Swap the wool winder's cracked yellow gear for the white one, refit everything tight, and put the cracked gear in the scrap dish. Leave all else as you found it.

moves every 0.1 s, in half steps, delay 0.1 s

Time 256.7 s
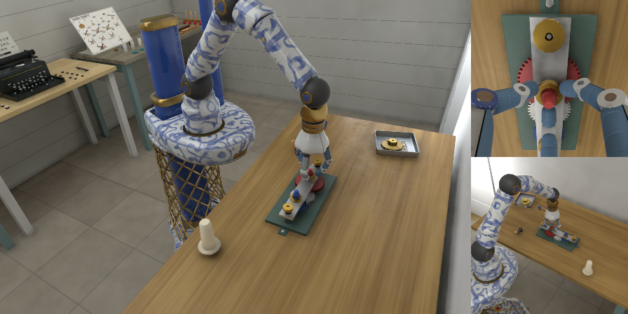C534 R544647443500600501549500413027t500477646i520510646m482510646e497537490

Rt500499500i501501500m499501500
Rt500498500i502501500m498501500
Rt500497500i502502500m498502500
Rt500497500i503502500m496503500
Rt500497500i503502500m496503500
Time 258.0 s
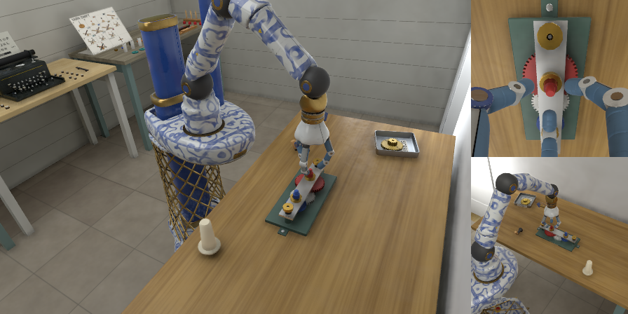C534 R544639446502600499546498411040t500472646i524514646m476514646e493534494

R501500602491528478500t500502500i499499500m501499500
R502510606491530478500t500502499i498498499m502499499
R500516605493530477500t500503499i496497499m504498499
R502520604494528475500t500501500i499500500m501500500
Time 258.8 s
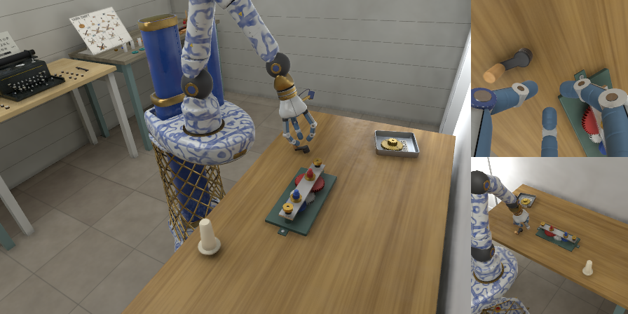C534 R545643486530593481504478402030t500476646i519511645m480512645e478522519

R502518546500512487500
R501514535499508492500
R501508516
hold
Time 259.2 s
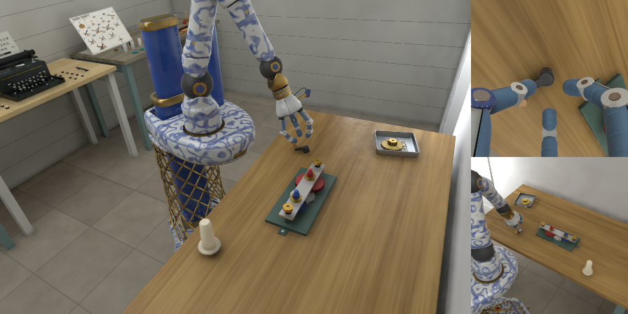C534 R545647496536590478493479403035t500475646i522513646m478513646e480523527

hold
hold
R506514498
R511530494500502500500
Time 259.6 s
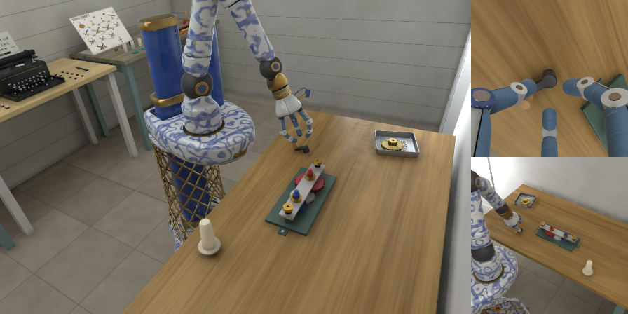C534 R545647497537590477493478403035t500475646i522513646m478513646e481523528

R514538491
R515538489t500502500i498499500m501499500
R510528493t500504500i496498500m503498500e546520519
R505514496t500504500
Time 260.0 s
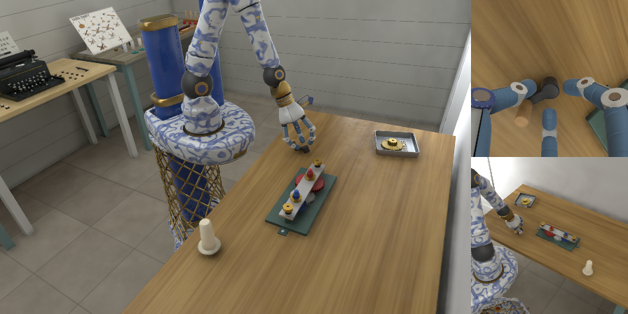C534 R548654495536590477492478403035t500475646i522513646m478513646e492527532

R502504499t500504500i496498500m503498500
Rt500504500i496498500m503498500
Rt500504500i496498500m503498500
Rt500504500i496498500m504498500
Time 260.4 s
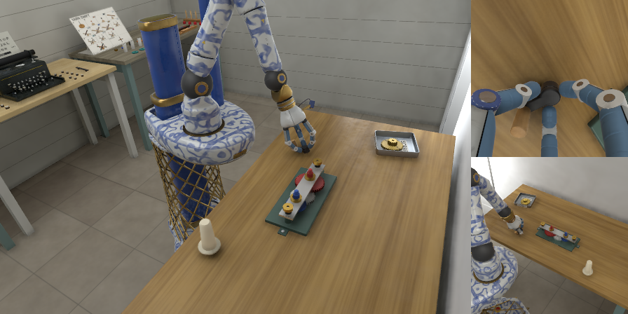C534 R549656495536590477492478403025t500480646i518510646m482510646e496529534

Rt500504500i498499500
Rt500505498i493496497m507496497
Rt500514492i480488487m519489488
Rt500523486i470482477m529483478
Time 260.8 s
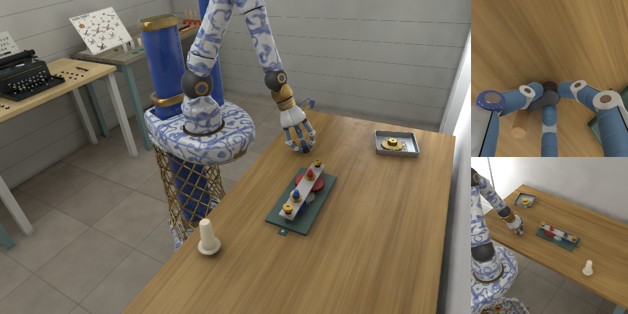C534 R549656495536590477492478403020t500483647i516510647m484509647e495529534

Rt500525484i469482475m531483476
R500498500t500524485
R498494501
R496492499t500523486i470482477
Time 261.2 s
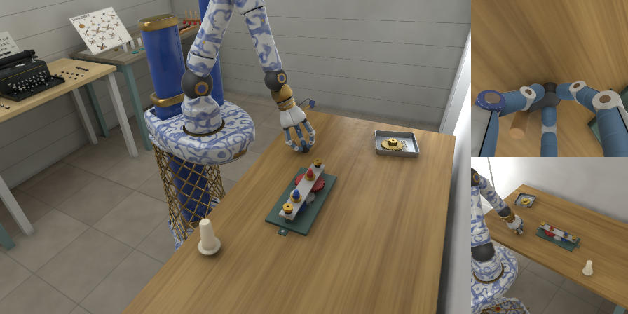C534 R549656495536590477492478403017t500485645i514509645m484508645e495528534

R495488491503500501500
R496482480504500505500
R499476471504500505500
R500476466504500505500
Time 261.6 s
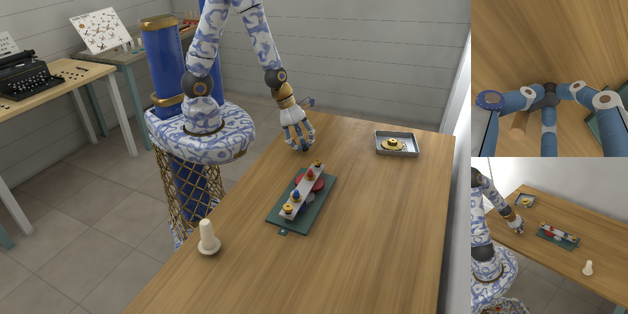C534 R548654493535591478492479402017t500485645i514509645m484508645e491526527

R497478465504500507500
R497480463507500508500
R499480463507500508500
R499482463507498508500
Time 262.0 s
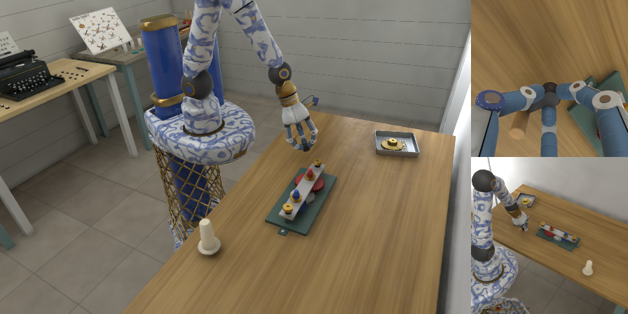C534 R548649485530593481493482402017t500485645i514509645m484508645e483524512

R496476447507498510500e488504470
R493466418511500515500
R493462399513498521500
R493462393514498523500
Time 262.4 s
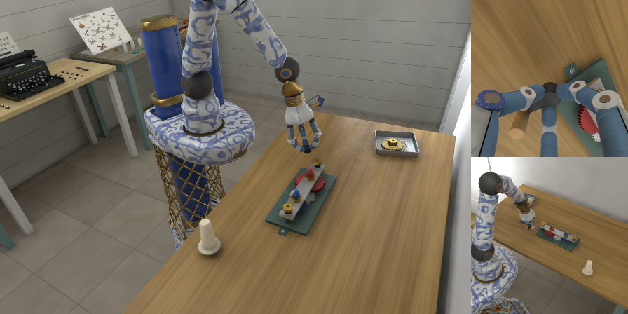C534 R547643473522597486495487401017t500485645i514509645m484508645e480525504

R493466397514498523500
R492472402513498521500
R494484420509500516500
R495498445506500511500
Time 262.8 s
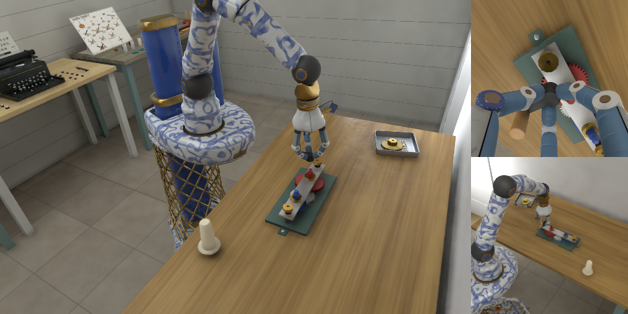C534 R545636452506600497498497400017t500485645i514509645m484508645e483531490

R498502473502500508500m531484477
R499502490
hold
hold
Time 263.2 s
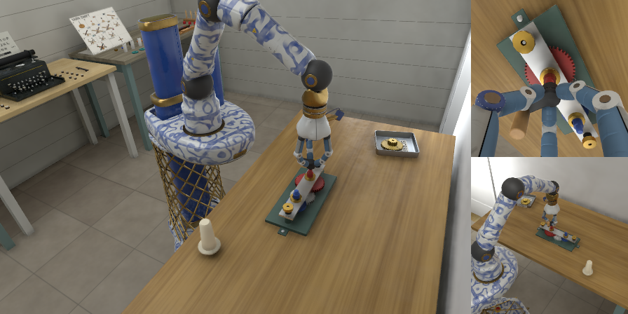C534 R544636444500600501498500400017t500485645i514509645m485509645e486535485

R500506500
R500512500498500501500
R500514500
R500512500
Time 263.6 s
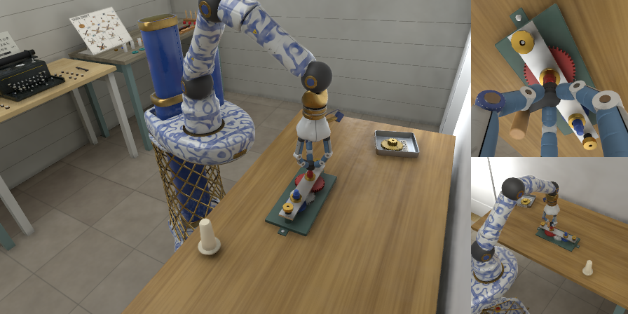C534 R544637444500600500498500400017t500485645i514509645m485509645e486535485

R500512500
R501514502
R500516500
R500516500
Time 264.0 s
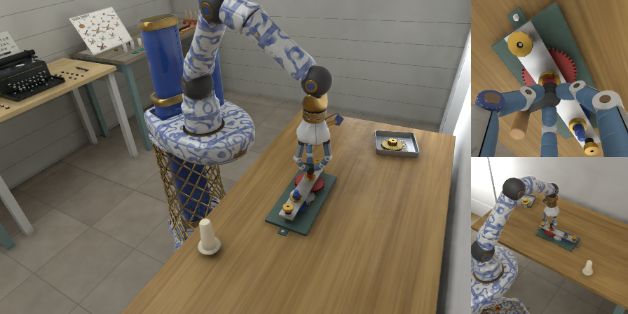C534 R545640444500600500498500400017t500485645i514508645m485509645e487536484

R498518501
R500522500
R499528498
R499530498
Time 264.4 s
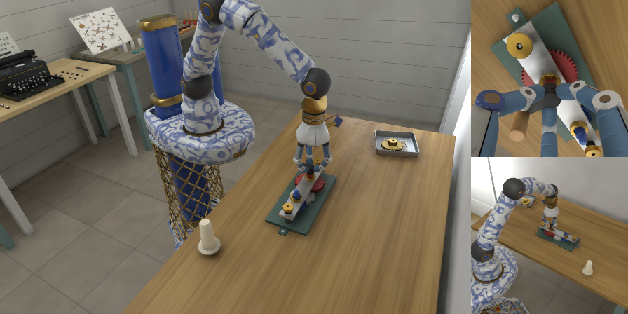C534 R545641444500600499498499400016t500485645i514508645m485508645e488536483

R499530498m530483478
hold
hold
R500518500
R500508500
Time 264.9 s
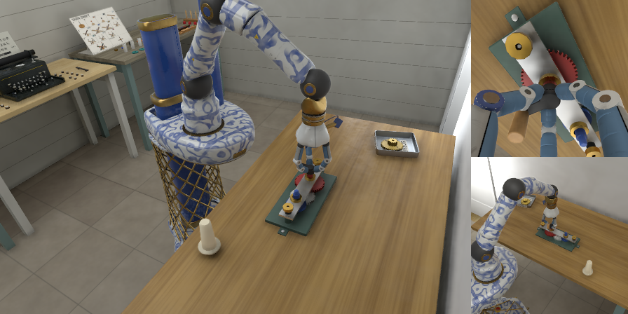C534 R544642444500600499498499400016t500485645i514508644m485508644e488536483

R500498500
R500492500
R500492500
hold
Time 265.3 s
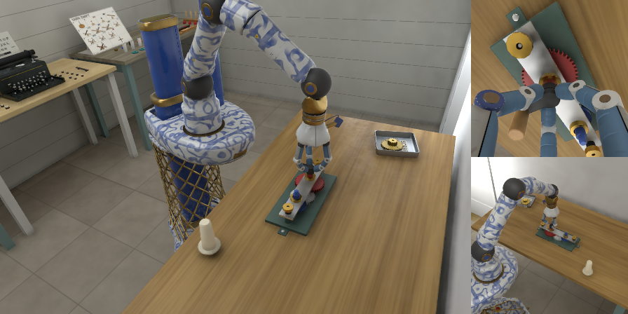C534 R544641444500600499498499400017t500484645i514508645m485508645e487536484

hold
R500498500t500513494i483491491m517491491
Rt500501500i499500500m501500500
R500500500t500499500i501500500m499500500
Rt500499499i501500499m499501499
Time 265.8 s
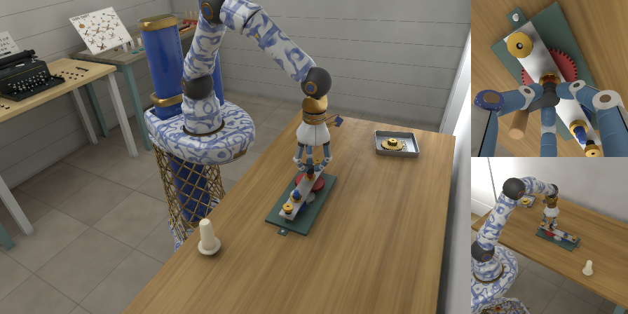C534 R544641444500600499498499400020t500483646i516509646m483508646e487536484

Rt500499499i501500499m499501499
Rt500498500i502501500m499501500
Rt500494500i505503500m496503500
Rt500494501i505503501m496503501
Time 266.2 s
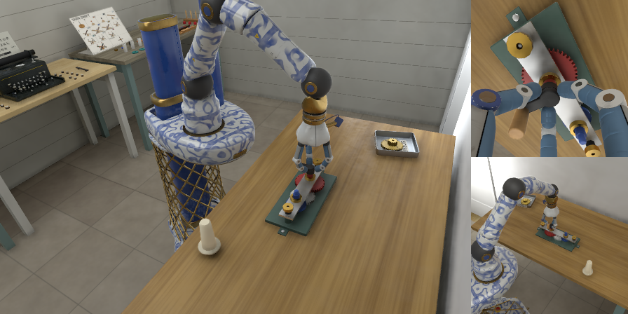C534 R544641444500600499498499400024t500480646i518509646m482509645e488536484

Ri504503501
R500498500t500498501
R500488500m499501501
R499472498t500498500i502501500m498502501
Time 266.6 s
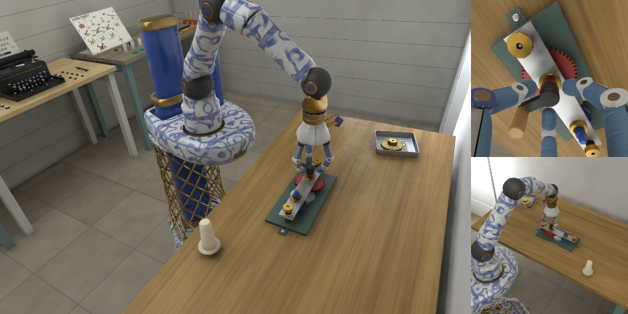C534 R544640444500600499498499400034t500475647i522512646m478512646e488536484

R489450493t500492500i506504500m494504500
R476432484t500492500i507504500m493504500
R452432467
R430444451e455486504
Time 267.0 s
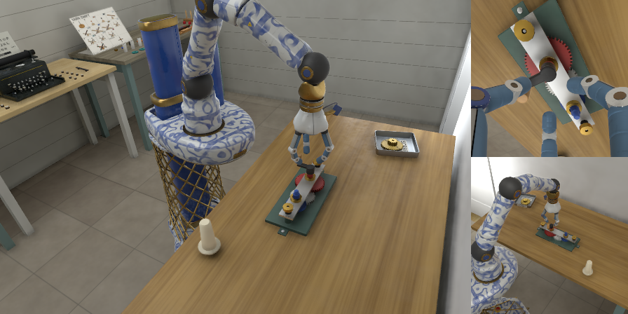C534 R541629441500600499498499400048t500467647i528516647m472516646e484533487

R416462441
R410478436
R410490436
R408500435
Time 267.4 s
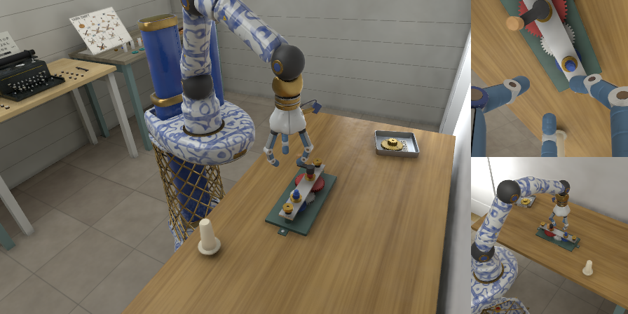C534 R523621428500600499498499400052t500466647i529517647m471517647e475530487

R406506435
R409510437500500500500
R409514437
R409520437
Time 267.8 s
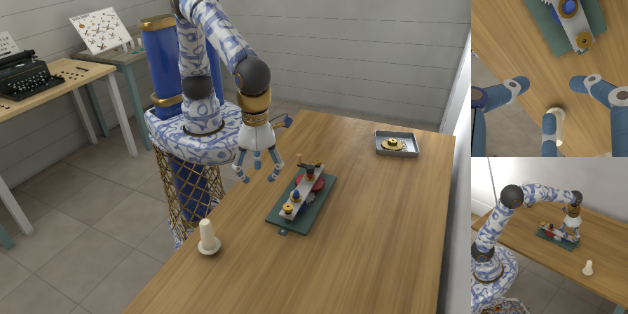C534 R504623414500600500499500400052t500466647i529517647m470517647e469532483

R409522437501500502500
R410524436
R414526439500500500500
R419528444e464532459
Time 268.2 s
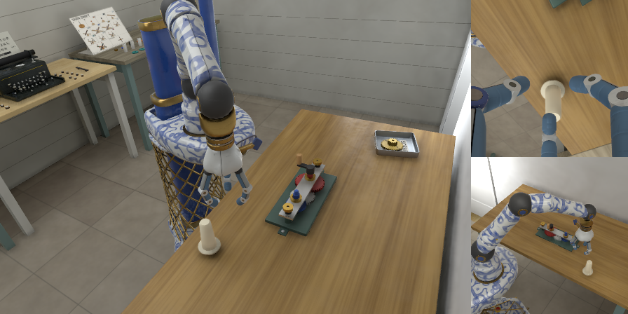C534 R484628400500600501499501400052t500466647i529517647m470517647e463537474

R438524457
R462518472
R481510487
hold
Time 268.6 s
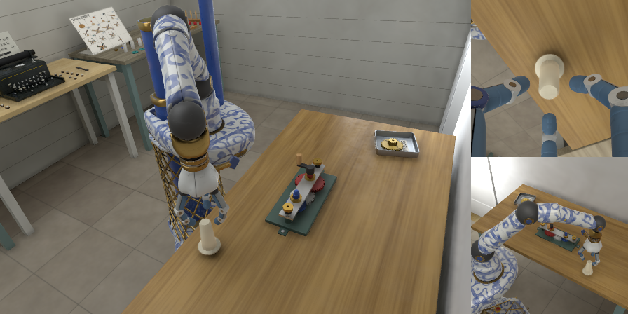C534 R472633392500600501499501400052t500466647i529517647m470517647e457543466

R500500500
hold
hold
hold
R500508500
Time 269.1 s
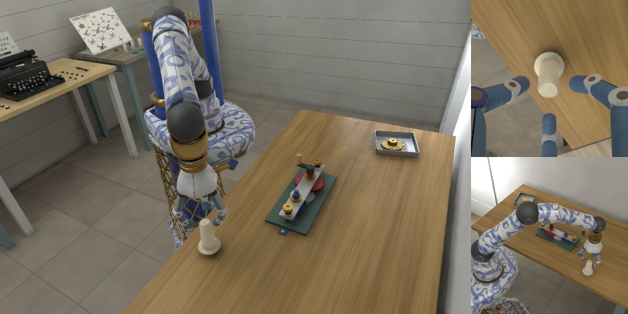C534 R472633392500600500499500400052t500466647i529517647m470517647e457543466

R500520500
R500532500
R500542500
R501550502
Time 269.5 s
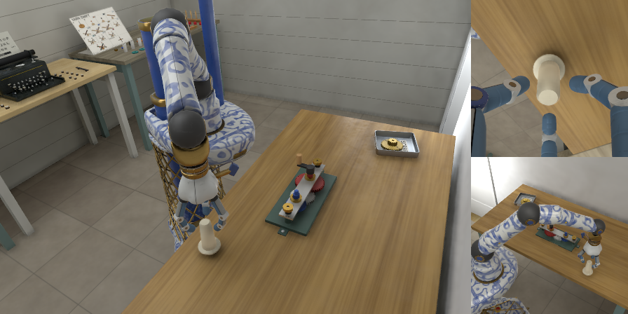C534 R472638391500600500499500400052t500466647i529517647m470517647e457544465

R500552500
R500548500
R500540500t500503500i498499500m503499500
R500526500t500509500i493496500m507496500
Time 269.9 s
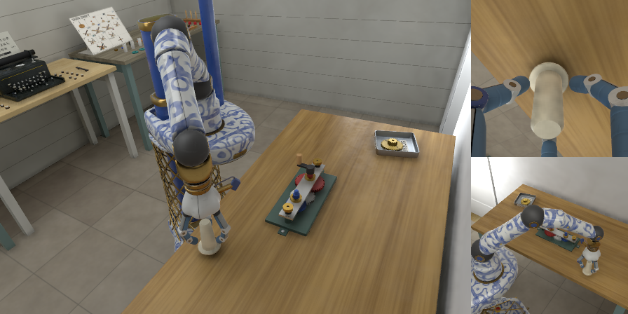C534 R472650391500600501499501400051t500467647i529517647m471517647e458549461

R500512500t500512500i490494500m510494500
R500504500t500504499i494497499m505497499
Rt500515494i481489491m519489491
Rt500525487i470483481m531482481
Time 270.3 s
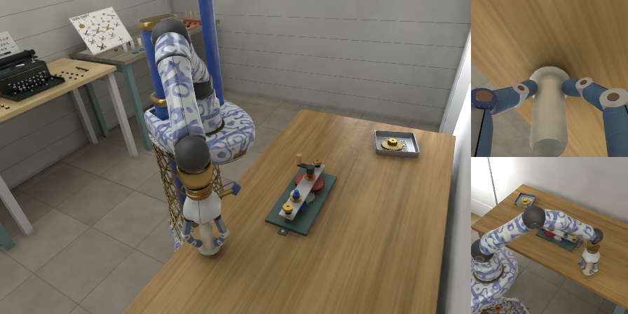C534 R472651391500600500499500400033t500476646i521512646m478512646e458549461

Rt500523489i473485484m528484483
hold
hold
R500494500
R503488503m527483483
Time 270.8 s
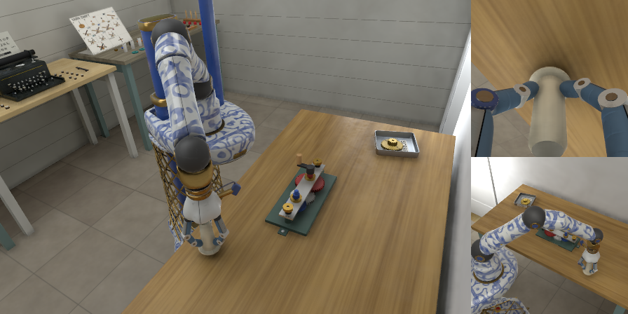C534 R472651391500600500499500400029t500478646i519510645m480512645e458549461

R518478509
R537468518
R562462531
R582460541
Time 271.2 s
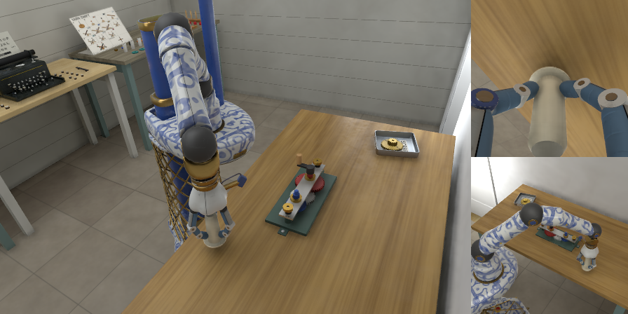C534 R478646394500600500499500400028t500478646i519510645m480512645e459546463

R594462546
R597464547
R597466547
R597468547e531486524
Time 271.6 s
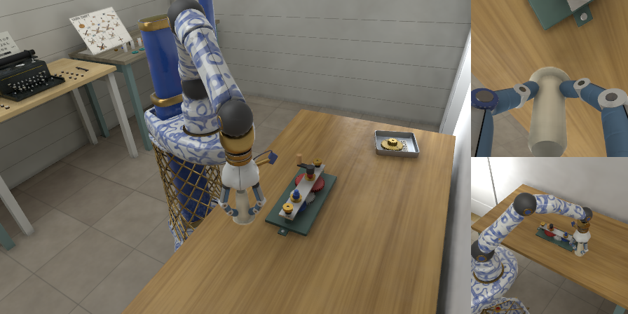C534 R498638404500600500499500400028t500478646i519510645m480512645e467540470

R597472547
R597474547
R597476547
R589480541
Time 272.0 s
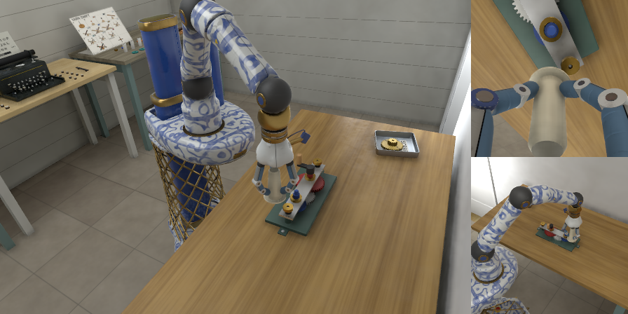C534 R519632415500600500499500400028t500478646i519510645m480512645e475538475

R567488531
R542498520
R519500509
hold
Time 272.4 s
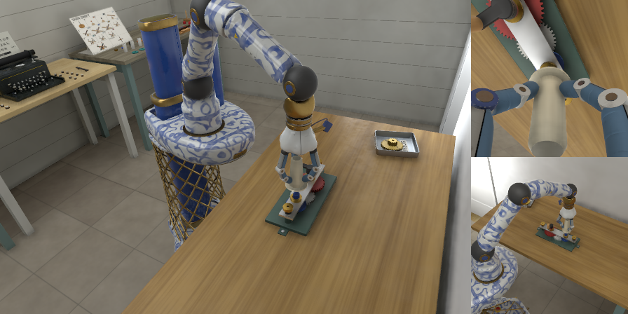C534 R531630421500600501499501400028t500478646i519510645m480512645e481538478

hold
hold
R500504500501500502500
R500508500502500506500
R500510500
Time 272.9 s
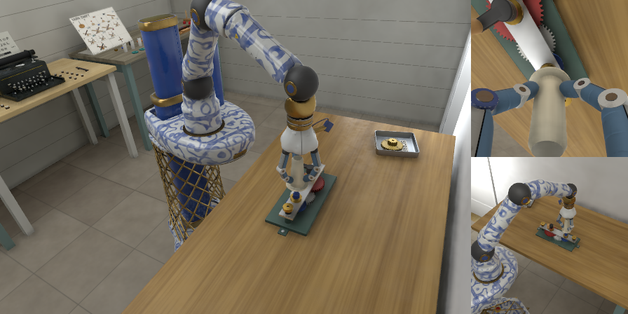C534 R531630421500600501499501400028t500478646i519510645m480512645e482538477

R501512502i474487484m526482483
R498514501
R498514501
R500514500t500522488i473487483m527482482
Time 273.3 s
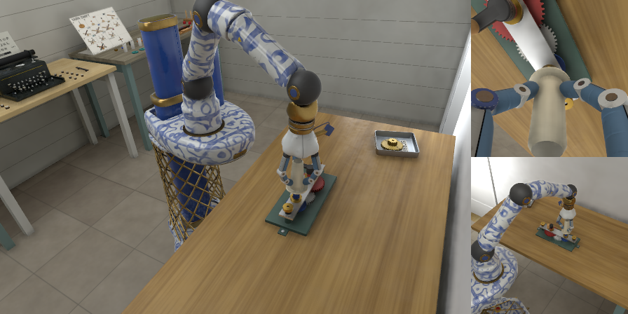C534 R531633421498600501499501400028t500478646i519510645m479511645e483539476

R500514500t500523488i473486483m528482481
R500514500
R500520500t500526486i469483479m533480477
R500524500t500529483i466482475m536479473
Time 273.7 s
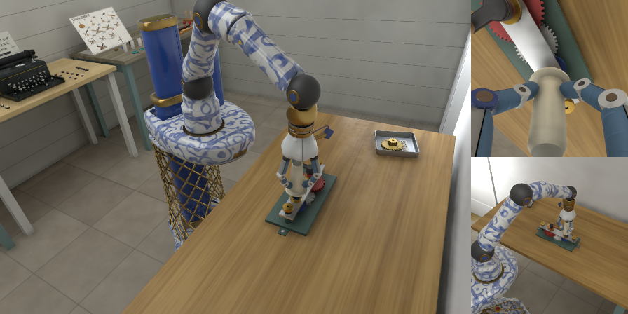C534 R531635422498600501499501400028t500479645i518511645m479511645e483540476

R500528500t500530482i465480473m538480471
R499528498
R499526498t500529483i466480474
hold
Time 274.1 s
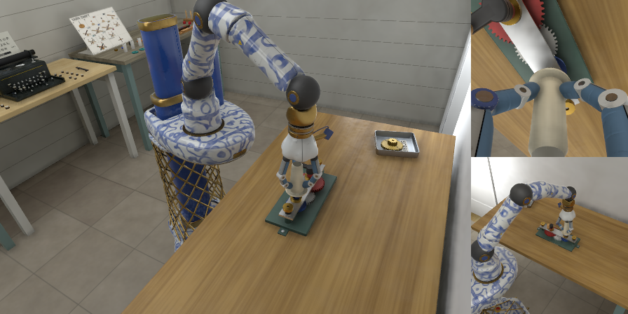C534 R531636422498600501498501400028t500479645i518510644m479511645e483540476

hold
R499518498
R499508498
R499500498
R499492498
R499492498
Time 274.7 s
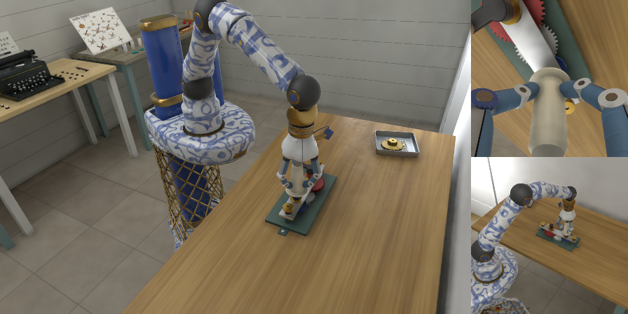C534 R531635422497600501498501400028t500479645i519510644m480512645e483540476

Ri464481473m536478472
R500494500
hold
Rt500523488i471485481m529483481
R500496500t500508496i489494495m511493495
Rt500499500i500500501m500500501
R500498500t500499500i501500500m499500500
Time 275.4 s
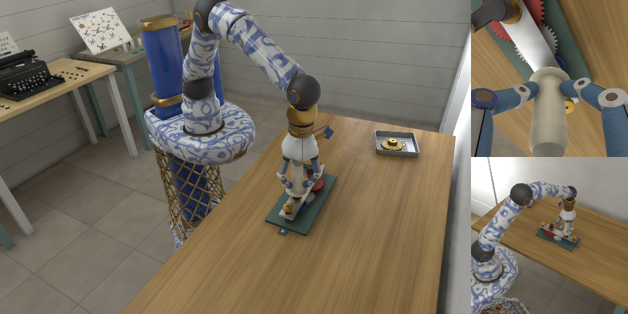C534 R531635421498600501499501400030t500478645i520510645m479512646e483540476

Rt500499499i501501499m499501499
Rt500499499i501501499m499501499
Rt500495500i505503500m496503500
Rt500492501i507505501m493504500
Rt500492501m495503500
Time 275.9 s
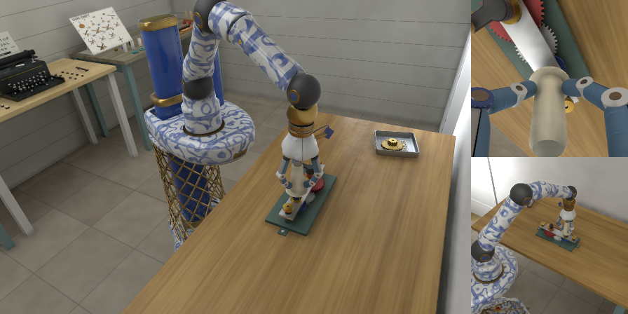C534 R531635421498600501499501400036t500474645i523512645m476514646e483540476

Rt500495501i504503501m497502501
hold
hold
Ri501501500
hold
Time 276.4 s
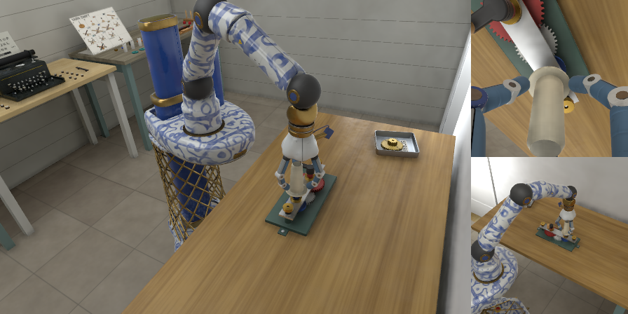C534 R531635421498600501499501400051t500467646i529516646m471517647e483540476

R500494500
R500482500
R500468500
R500452500
R500440500
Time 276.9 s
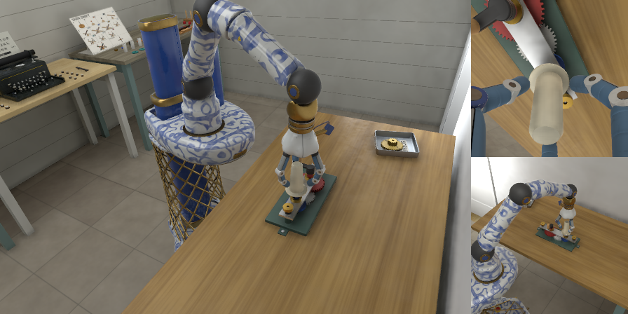C534 R531631421498600501499501400051t500467646i530517646m471517647e483539477

R500434500
R499436503
R495438506
R490438514t500495500i504502500m496502499
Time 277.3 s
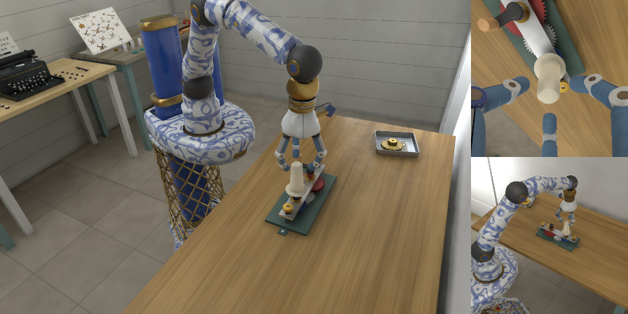C534 R531616422498600501499501400051t500467646i530517646m471517647e481535482

R480440529t500489500i509505500m491505499
R470444543t500487500i511507500m488507500
R464450551
R467456548t500495500
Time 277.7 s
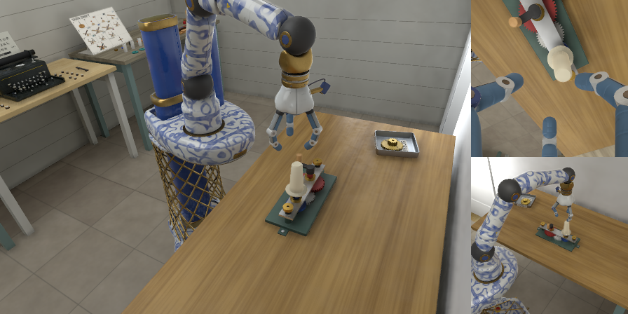C534 R527605427498600501499501400069t500457646i537521646m463521646e477530488

R476468537m498501500
R484482522
R492492509
R499498503
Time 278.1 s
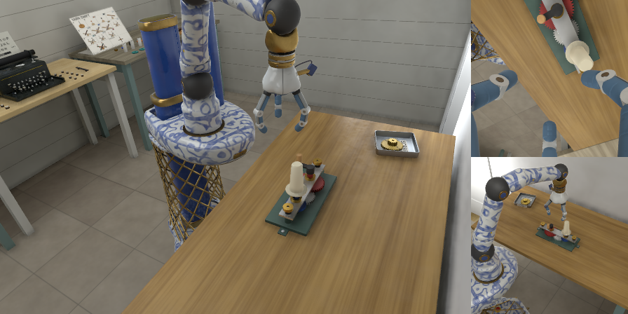C534 R521598436498600501499501400080t500452646i541524646m459524647e472525498

hold
hold
hold
hold
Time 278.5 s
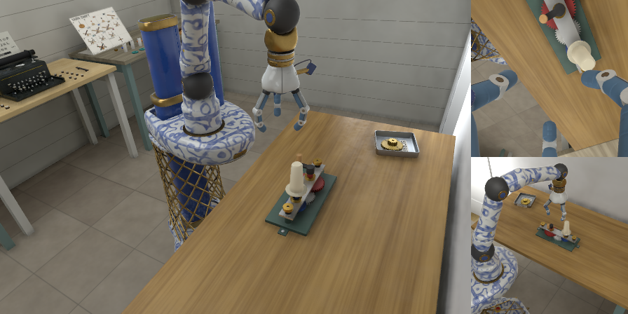C534 R521597436498600501499501400080t500452646i541524646m459524647e472525498

hold
hold
hold
hold
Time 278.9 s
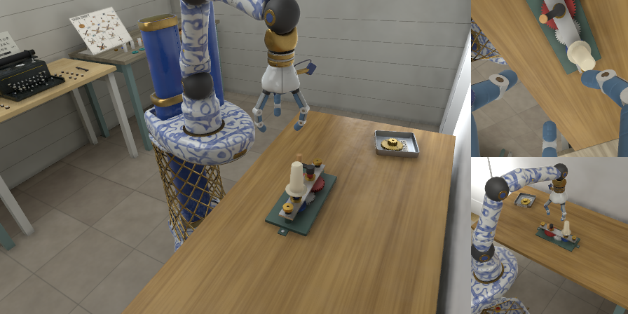C534 R521598436498600501499501400080t500452646i541524646m459524647e472526498

hold
hold
hold
hold
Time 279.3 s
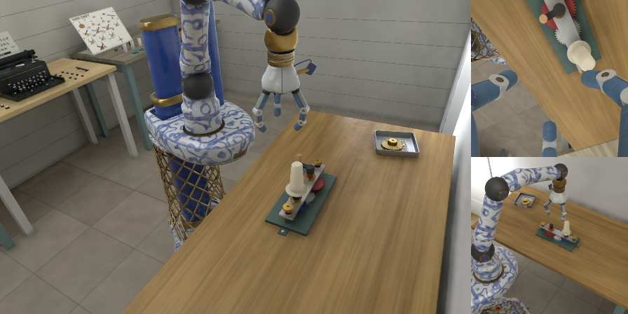C534 R521598436498600501499501400080t500452646i541524646m459524647e472526498

done
